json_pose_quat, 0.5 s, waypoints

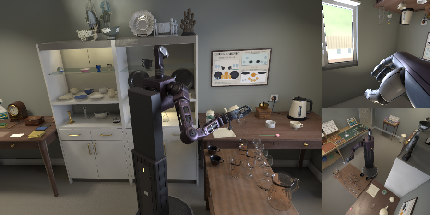R 323 -518 1250, 24 -70 68, 93 -3 -36, 27, tips 13 20 104, 18 59 105, 3 59 105, -10 58 102, -23 61 92. Base. Camera -991 -1096 1790, 65 68 -35, 71 -70 -6
{"arm": {"position": [0.323, -0.518, 1.250], "rotation": [0.584, 0.144, 0.376, -0.705], "gripper": 0.027, "thumb": [0.013, 0.020, 0.104], "index": [0.018, 0.059, 0.105], "middle": [0.003, 0.059, 0.105], "ring": [-0.010, 0.058, 0.102], "little": [-0.023, 0.061, 0.092]}, "base": [0.000, 0.000, 0.000]}

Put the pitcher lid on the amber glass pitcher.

{"arm": {"position": [0.323, -0.517, 1.250], "rotation": [0.584, 0.143, 0.376, -0.705], "thumb": [0.013, 0.019, 0.104], "ring": [-0.010, 0.059, 0.102]}, "base": [-0.021, -0.052, -0.073]}
